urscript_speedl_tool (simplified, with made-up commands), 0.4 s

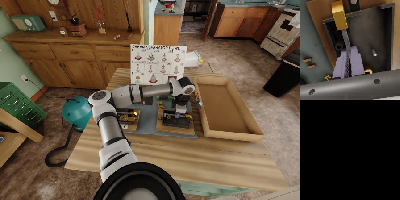R 161 556 402, 0 100 1, -14 1 -99, 7. Base. Camera 608, 0 73 69, 100 0 0

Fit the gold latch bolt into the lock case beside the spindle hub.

speedl(in_tool([0.000, 0.000, 0.010, 0.00, 0.00, 0.00]), a=5)
rq_move(255)
set_base([0.000, 0.000, 0.000])
